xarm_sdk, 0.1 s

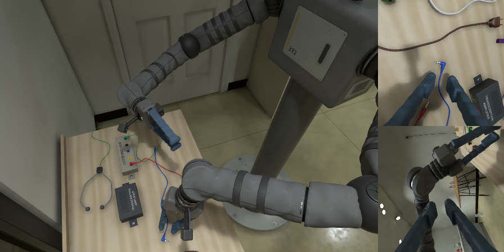R 580 36 210, -20 98 -1, -6 -2 -100, 16. L 677 191 36, 37 -2 -93, 74 -59 31, 22. Camera 723 413 784, -28 -56 -78, -89 45 0
right.set_servo_cartesian([579.9, 35.5, 209.5, -90.5, 3.5, 11.7])
right.set_gripper_position(110)
left.set_servo_cartesian([677.1, 190.6, 36.5, 161.5, -11.9, 55.5])
left.set_gripper_position(151)

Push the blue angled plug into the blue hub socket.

right.set_servo_cartesian([580.1, 35.2, 209.4, -90.5, 3.5, 11.7])
left.set_servo_cartesian([683.6, 193.7, 32.0, 168.5, -8.1, 51.3])
left.set_gripper_position(117)
